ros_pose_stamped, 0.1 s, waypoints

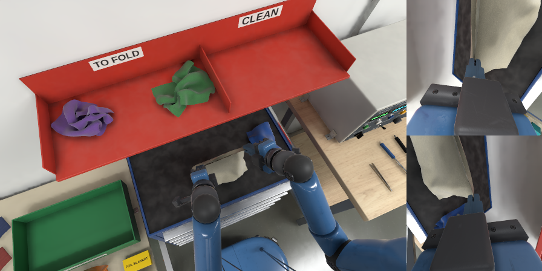R 498 -96 211, 69 21 -69, 71 1 71, 2. L 499 83 175, 69 -18 -70, -71 -1 -70, 2. Base. Camera 238 157 991, 42 -14 -90, -37 -93 -2
right_pose: {position: {x: 0.4981, y: -0.0960, z: 0.2115}, orientation: {x: 0.620, y: 0.680, z: 0.335, w: 0.201}}
right_gripper: {position: 0.0018}
left_pose: {position: {x: 0.4988, y: 0.0832, z: 0.1754}, orientation: {x: -0.630, y: 0.673, z: -0.325, w: 0.208}}
left_gripper: {position: 0.0019}
base: {forward: 0.0000, left: 0.0000, turn_left: 0.000}

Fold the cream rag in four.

right_pose: {position: {x: 0.5315, y: -0.0978, z: 0.1823}, orientation: {x: 0.616, y: 0.673, z: 0.349, w: 0.215}}
right_gripper: {position: 0.0000}
left_pose: {position: {x: 0.5328, y: 0.0850, z: 0.1459}, orientation: {x: -0.638, y: 0.675, z: -0.311, w: 0.200}}
left_gripper: {position: 0.0000}
